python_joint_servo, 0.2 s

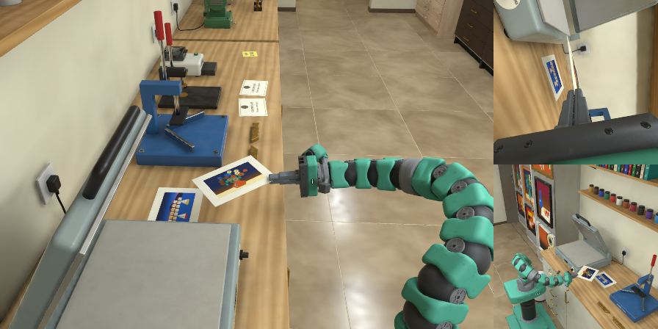R joints -20 5 23 26 48 20 -26, 478 324 146, -2 99 -11, -1 11 99, 0. Torso joints 107. Camera -496 352 863, 82 4 -57, 5 -100 0
arm.servo_j([-0.356, 0.089, 0.404, 0.457, 0.831, 0.347, -0.456])
arm.gripper.move(0.000)
torso.move(0.107)

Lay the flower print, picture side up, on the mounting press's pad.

arm.servo_j([-0.407, 0.060, 0.366, 0.476, 0.870, 0.316, -0.410])
torso.move(0.108)
